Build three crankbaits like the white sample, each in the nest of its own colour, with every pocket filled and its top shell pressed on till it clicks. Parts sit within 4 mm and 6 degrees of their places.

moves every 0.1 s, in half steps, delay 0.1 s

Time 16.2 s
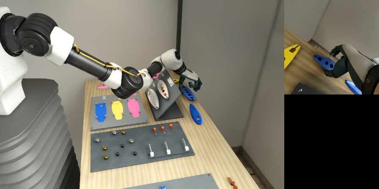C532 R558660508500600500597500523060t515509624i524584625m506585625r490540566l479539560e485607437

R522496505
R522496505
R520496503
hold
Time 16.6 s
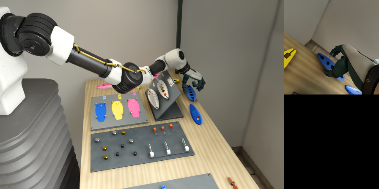C532 R563660510500600500597500523060t515509624i524584625m506585625r490540566l479539560e484604445

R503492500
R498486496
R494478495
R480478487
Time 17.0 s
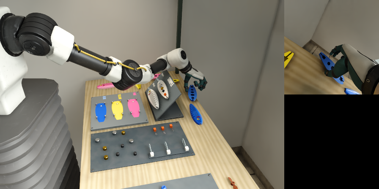C532 R565659510500600500597500523060t515509624i524584625m506585625r490540566l479539560e485603445

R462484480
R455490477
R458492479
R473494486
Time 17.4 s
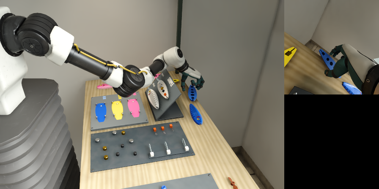C532 R559657507501600500597500523060t515509624i524584625m506585625r490540566l479539560e486605435

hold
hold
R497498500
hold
